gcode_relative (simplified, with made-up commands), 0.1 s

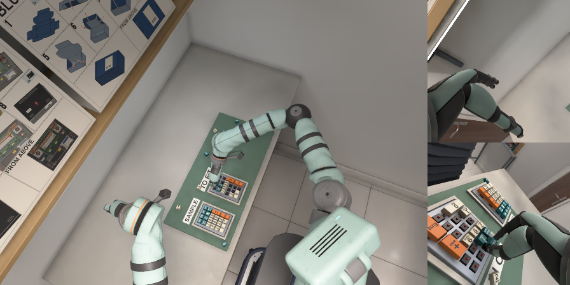R 457 -237 904, 0 1 -100, 2 100 1, 4, tips 13 27 105, 13 51 106, 6 37 59. L 567 70 1302, 0 0 -100, -100 0 0, 81, tips 13 10 103, 18 -89 104, 3 -90 105. Base. Camera 262 160 2113, 20 -41 -89, -92 -40 -3

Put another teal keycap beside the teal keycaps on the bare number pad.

T1 G91 G1 X0.2 Y-0.5 Z-2.0 A0.0 B0.0 C0.0 S5.1
T1 M100 (thumb) 1.0 -1.2 0.0
T1 M100 (index) 0.0 2.0 -0.1
